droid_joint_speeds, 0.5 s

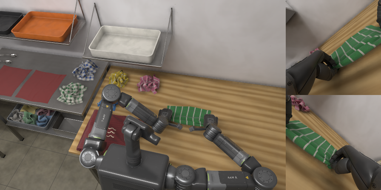R joints 95 80 -86 132 43 -55 61, 502 -288 24, 24 3 -97, 97 10 24, 0, tips 16 49 121, 22 55 125, 3 55 125, -12 51 121, -28 53 109. L joints 126 2 -114 113 53 -81 121, 493 -65 24, 23 0 -97, -97 0 -23, 0, tips 17 -43 122, 22 -57 125, 4 -58 124, -12 -54 122, -27 -56 110. Torso joints 133. Base. Camera -302 -254 1293, 58 24 -78, 27 -96 -10

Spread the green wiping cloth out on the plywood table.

[0.21, -0.04, 0.18, -0.05, 0.39, -0.21, -0.20, 1.00, 0.000, 0.000, 0.000, 0.000, 0.000, 0.000, 0.000, 0.000, 0.000, 0.000, 0.000, 0.000, 0.000, 0.000, 0.000, 0.19, 0.06, 0.16, -0.06, 0.23, 0.00, -0.20, 1.00, 0.000, 0.000, 0.000, 0.000, 0.000, 0.000, 0.000, 0.000, 0.000, 0.000, 0.000, 0.000, 0.000, 0.000, 0.000, 0.001, 0.000, 0.000, 0.000]
